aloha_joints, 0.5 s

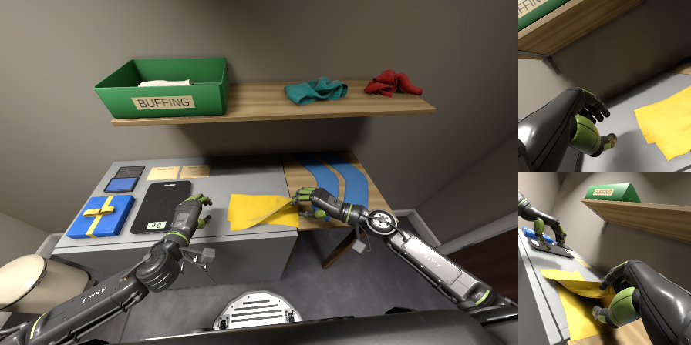R joints -13 53 -12 119 -68 25 122, 383 -160 875, 29 60 -75, 57 51 64, 30, tips 15 24 125, 21 69 125, 4 70 125, -13 70 121, -28 72 109. L joints 4 51 -50 137 -31 -57 83, 397 138 874, 54 -23 -81, -83 0 -56, 30, tips 15 -25 124, 21 -69 125, 4 -69 125, -13 -70 122, -27 -72 109. Torso joints 413. Base. Camera 98 -7 1381, 67 -5 -74, -8 -100 0
[0.078, 0.893, -0.873, 2.391, -0.538, -0.999, 1.454, 0.31, 0.015, -0.025, 0.124, 0.021, -0.069, 0.125, 0.004, -0.069, 0.125, -0.013, -0.070, 0.122, -0.027, -0.072, 0.109, -0.223, 0.927, -0.206, 2.077, -1.179, 0.445, 2.124, 0.31, 0.015, 0.024, 0.125, 0.021, 0.069, 0.125, 0.004, 0.070, 0.125, -0.013, 0.070, 0.121, -0.028, 0.072, 0.109, 0.413, 0.000, 0.000, 0.000]

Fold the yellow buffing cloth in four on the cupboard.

[0.214, 0.954, -0.860, 2.496, -0.214, -1.184, 1.336, 0.36, 0.015, -0.022, 0.124, 0.021, -0.071, 0.125, 0.004, -0.072, 0.125, -0.013, -0.072, 0.122, -0.027, -0.074, 0.109, -0.019, 1.372, -0.633, 2.245, -1.212, -0.072, 2.370, 0.37, 0.015, 0.021, 0.124, 0.021, 0.072, 0.125, 0.004, 0.072, 0.125, -0.013, 0.072, 0.121, -0.028, 0.075, 0.109, 0.413, 0.000, 0.000, 0.000]
